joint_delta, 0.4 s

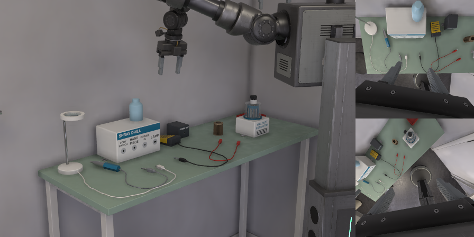R joints 156 -13 -133 81 -27 71 -159, 454 49 631, 0 0 -100, 0 -100 0, 110. L joints -9 114 7 128 -69 6 152, 372 516 389, 16 9 -98, 30 -95 -3, 67. Torso joints 932. Camera -1563 910 758, 94 -21 -27, -22 -98 0

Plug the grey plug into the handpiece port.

R500501501502500498500500 L545372312516538277512486 T501
